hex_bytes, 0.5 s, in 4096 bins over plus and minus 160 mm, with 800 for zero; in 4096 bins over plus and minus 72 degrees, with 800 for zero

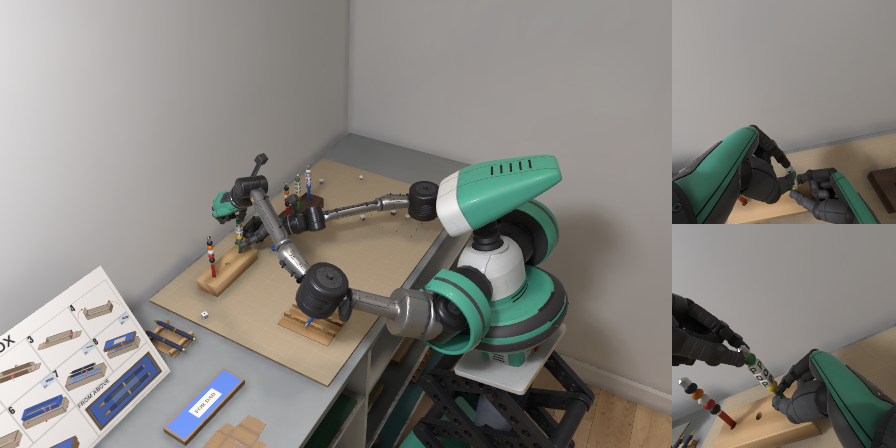R -262 1018 1318, -71 37 -60, -65 -1 76, 0, tips 17 37 125, 17 56 126, 6 45 63, -10 43 56, -22 42 51. L -266 922 1312, 14 91 38, 95 -1 -32, 2, tips 13 -35 124, 16 -58 126, 7 -44 65, -10 -42 58, -22 -41 53. Base. Camera 1092, 0 58 81, 100 -1 0

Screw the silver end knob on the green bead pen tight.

800800800800800800FFF8008008008008008008008008008008008008008008007EA81881AA187FC35DEA77FF82C8027FA7CC7FA7F381482D80282582B80180D821800800800
